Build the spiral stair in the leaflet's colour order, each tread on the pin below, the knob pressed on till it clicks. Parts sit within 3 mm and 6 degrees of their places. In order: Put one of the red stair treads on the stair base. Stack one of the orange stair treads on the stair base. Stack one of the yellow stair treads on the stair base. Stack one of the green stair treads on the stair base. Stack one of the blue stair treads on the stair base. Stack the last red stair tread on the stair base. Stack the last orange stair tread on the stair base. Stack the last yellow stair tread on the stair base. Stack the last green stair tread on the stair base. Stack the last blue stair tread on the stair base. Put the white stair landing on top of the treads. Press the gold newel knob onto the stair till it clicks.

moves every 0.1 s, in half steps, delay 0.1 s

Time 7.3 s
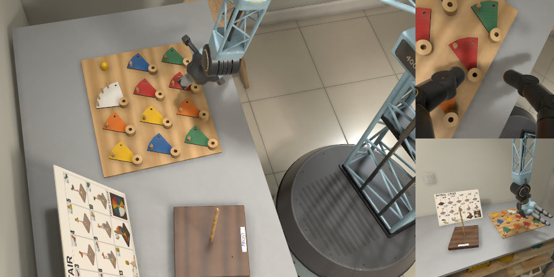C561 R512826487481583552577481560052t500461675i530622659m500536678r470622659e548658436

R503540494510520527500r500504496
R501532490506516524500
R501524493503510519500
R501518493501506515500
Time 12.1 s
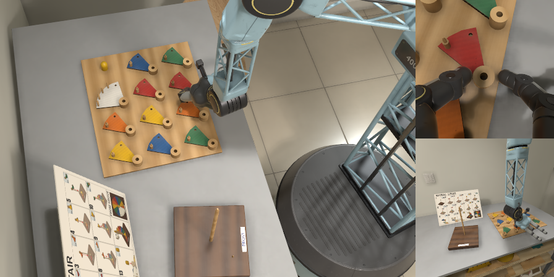C561 R512848486472574561589496546032t500472676i530625657m500527678r470625657e541681437

Rt500504500m500496500
Rt500505500m500496500
Rt500501500m500499500
Rt500505498i500497503m500492497r500497503
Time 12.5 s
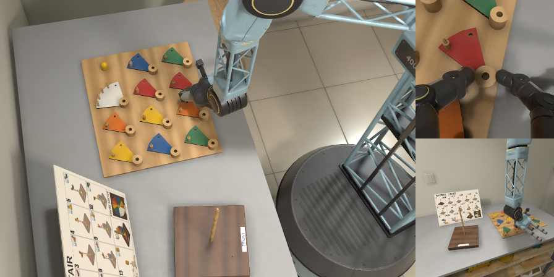C561 R512848486472574561589496546025t500476676i530625657m500524678r470625657e541681437

Rt500509496i500493506m500484494r500493506
R502496499t500512495i500493506m500480492r500493506
R500478500i500492506m500481493r500492506
R501458497500498500500t500512496i500492506m500481493r500492506
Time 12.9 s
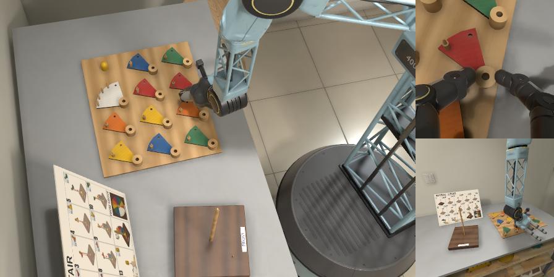C561 R512847486472574561589496546023t500477675i530619662m500523677r470619662e541681437

R502436487500490500500i500492506r500492506
R506424477500478500500i500492505r500492505
R508428464500466500500i500492505r500492505
R510442456500456500500i500492505r500492505
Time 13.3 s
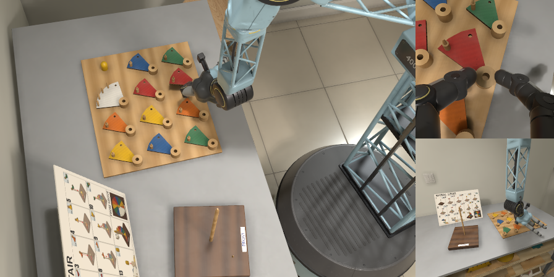C561 R513833483465574557583496555023t500477675i530608670m500523677r470608670e545666437

R510454451500452500500i500492505r500492505
R509460450500450500500
R509464450500450500500
R509466450500450500500
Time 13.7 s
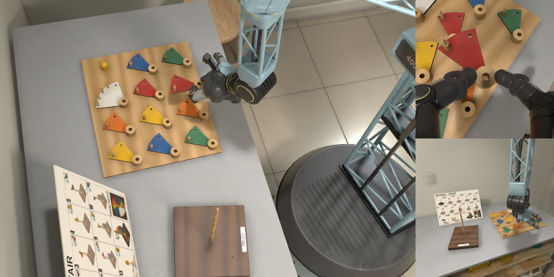C561 R514825473450574545563496577022t500477675i530600674m500523677r470600674e548658438

R509468450498450501500
R509468450498450501500
R507468451498450501500
R507468449498448501500
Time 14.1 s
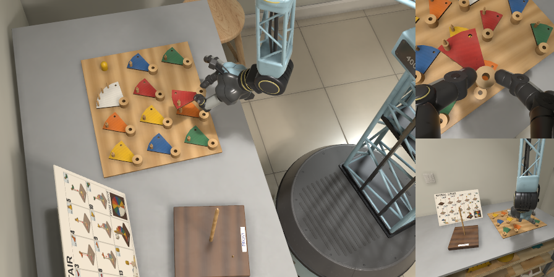C561 R516817461437574522528496596022t500478675i530599675m500523677r470599675e552650444

R507468449500448500500
R507466449498450501500e519468522
R506464444498450501500e520466521
R505462441498448501500e524462523
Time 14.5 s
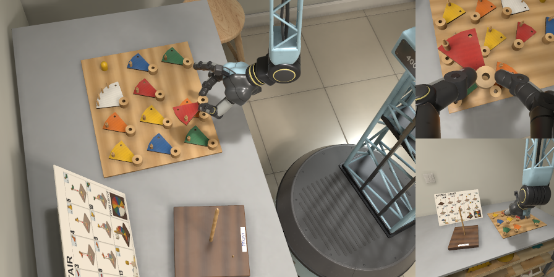C561 R518810449433574499493496600022t500478675i530599675m500523677r470599675e556643448

R505460438498448501500
R506456435500450500500
R506452426500450500500
R507450419499448498500
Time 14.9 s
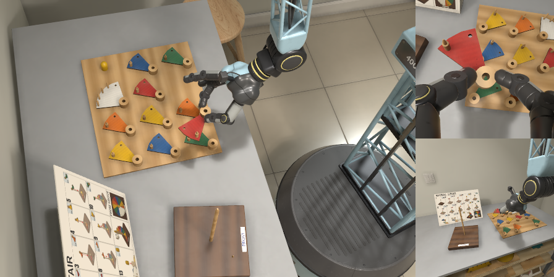C561 R519803437436574478463495593022t500478675i530599675m500523677r470599675e560636450

R506448415497448499500
R505444413497450499500
R505442409498450501500e538454502
R505442409500448500500e535458502
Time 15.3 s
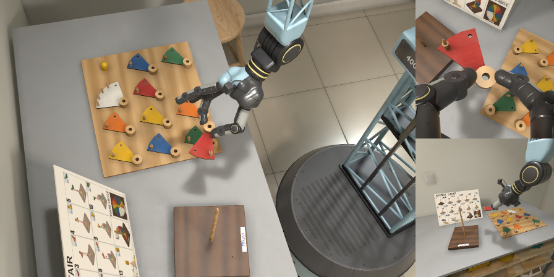C561 R521792419448574457433496574022t500478675i530599675m500523677r470599675e567626451

R505446413499448498500e531466506
R502452419499452498500e523474506
R499462430498452501500e513484482
R497468436498452501500e502492462
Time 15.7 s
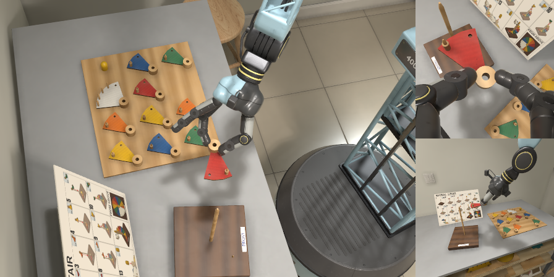C561 R523781401466574442411496546022t500478675i530599675m500523677r470599675e574618450

R497478443499450498500e494502460
R496484450499450498500
R495490457500450500500
R494496463500450500500
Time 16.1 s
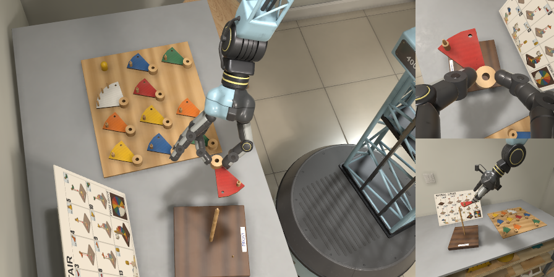C561 R523775387491574433400496508022t500478675i530599675m500523677r470599675e573618441

R494502467500450500500
R493504470499450498500
R495504473499454498500
R496506475500456500500
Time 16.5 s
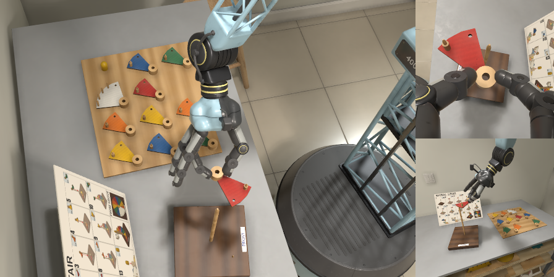C561 R523775382513574434403496477022t500478675i530599675m500523677r470599675e569623434

R497506477500462500500e477530474
R496504480500468500500
R497502486500476500500
R499502489500482500500
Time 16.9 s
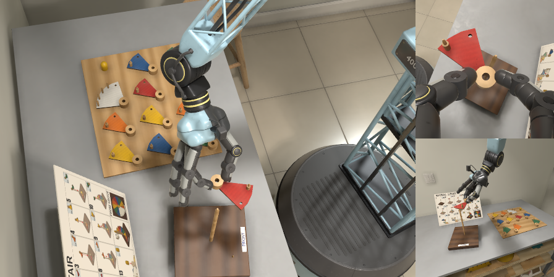C561 R522777377532574441414496449022t500478675i530599675m500523677r470599675e564630427

R501500493500490500500
hold
hold
R501500486
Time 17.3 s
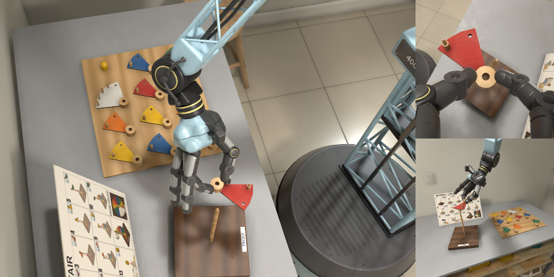C561 R522777376536574443418496443022t500478675i530599675m500523677r470599675e563631426

R504502469500504500500
R506504456500506500500
R506502456500506500500
R505502463500504500500e502500492
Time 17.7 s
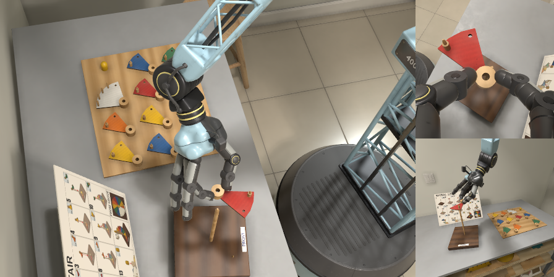C561 R523777369534574442416496446022t500478675i530599675m500523677r470599675e563631422

R504504473498504501500e499502498
R501516488e493510499
R501526497e487518498
R500528500e487520500
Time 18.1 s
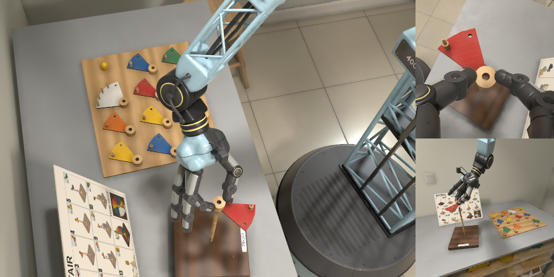C561 R523779365533574441415496447022t500478675i530599675m500523677r470599675e563632421

R500522500e489516501
R500522500e489516501
R500528500e487520500
R500540500e482528501
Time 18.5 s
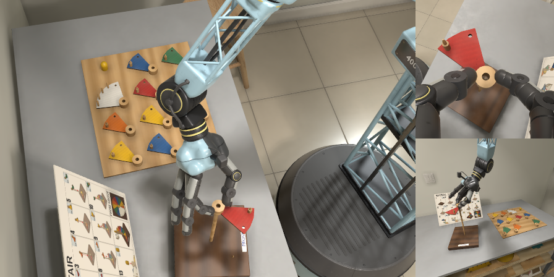C561 R523785365533574441415496447022t500478675i530599675m500523677r470599675e560637421

R500552500e478538501
R501568502e472550499
R501580502e468560499
R500590500e466570500
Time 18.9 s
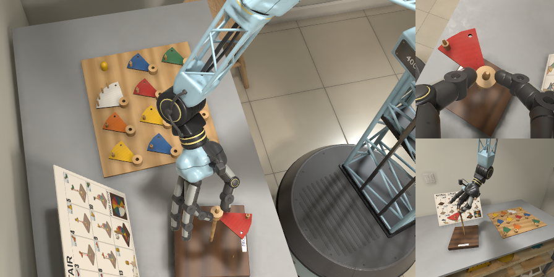C561 R523797365533574441415496447022t500478675i530599675m500523677r470599675e554647421

R500594500e467574502
R501596502e467578502
R501594502e470578503
R501592502e474576503
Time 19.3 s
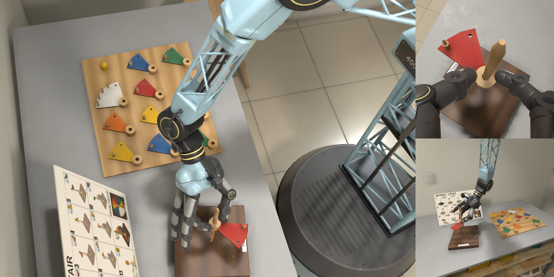C561 R523816364533574441415496447022t500478675i530599675m500523677r470599675e547663421

R501586502e479572502
R501574502e483564502
R501562502e488552499
R501546502e492538502
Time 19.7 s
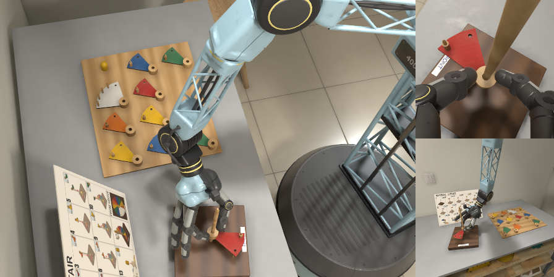C561 R523833365533574441415496447022t500478675i530599675m500523677r470599675e543677421

R501532502e495526503
R501516502e497512504
Re500502500
hold
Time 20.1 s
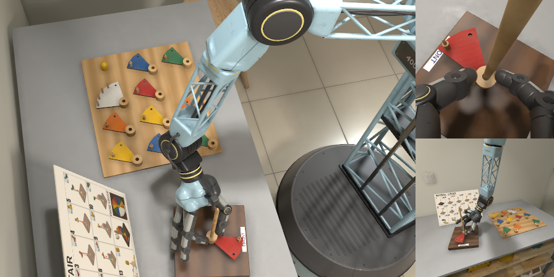C561 R523839365533574441415496447022t500478675i530599675m500523677r470599675e542681421

hold
Ri500504498m500480493r500504497
Ri500508495r500508495
Rt500511496i500508495r500508495
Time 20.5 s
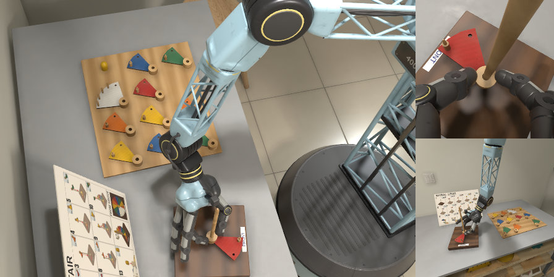C561 R523839365533574441415496447022t500478675i530601674m500523677r470601674e542681421

Ri500508495r500508495
Ri500508495r500508495
Ri500508494r500508495
Ri500508494r500508494
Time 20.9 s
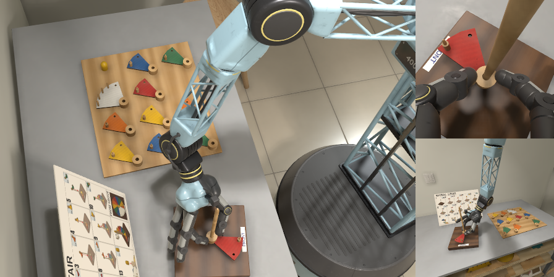C561 R524839365533574441415496447022t500478675i530610668m500523677r470610668e542681421

Ri500508494r500508494
hold
hold
R500502500
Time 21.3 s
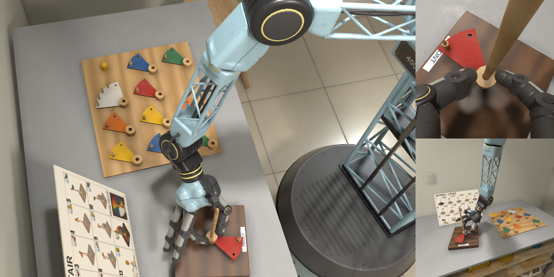C561 R524839365533574441415496447022t500478675i530620661m500523677r470620661e542681421

R500506500
R500508500502502499500
R500510500
R500510500
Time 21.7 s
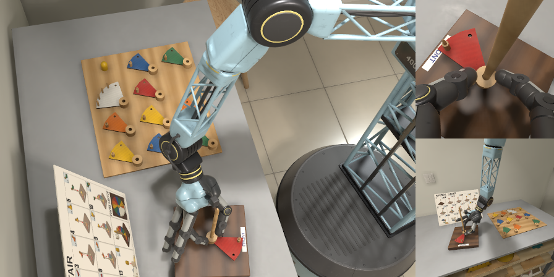C561 R523840364533574441415496448022t500478675i530621661m500523677r470621660e542683420

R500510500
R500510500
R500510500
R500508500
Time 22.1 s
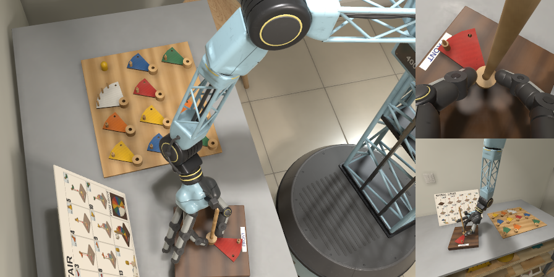C561 R523842364533574441415496448022t500478675i530621661m500523677r470621660e542685420

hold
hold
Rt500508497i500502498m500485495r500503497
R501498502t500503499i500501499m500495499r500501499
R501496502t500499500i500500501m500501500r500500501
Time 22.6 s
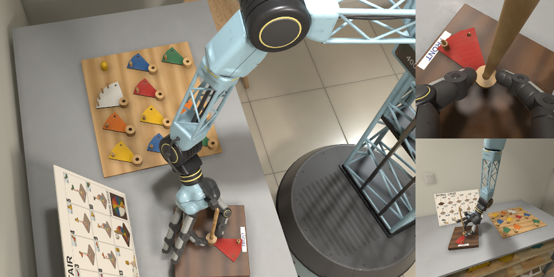C561 R523843364532574441415496448023t500478675i530621660m500523677r470622659e542685420

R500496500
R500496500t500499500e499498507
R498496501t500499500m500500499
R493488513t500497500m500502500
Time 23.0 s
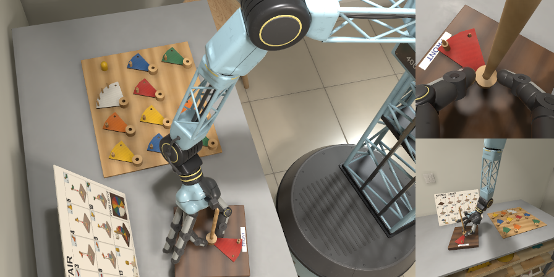C561 R523842365532574441415496448027t500476675i530620661m500525678r470619662e542684421

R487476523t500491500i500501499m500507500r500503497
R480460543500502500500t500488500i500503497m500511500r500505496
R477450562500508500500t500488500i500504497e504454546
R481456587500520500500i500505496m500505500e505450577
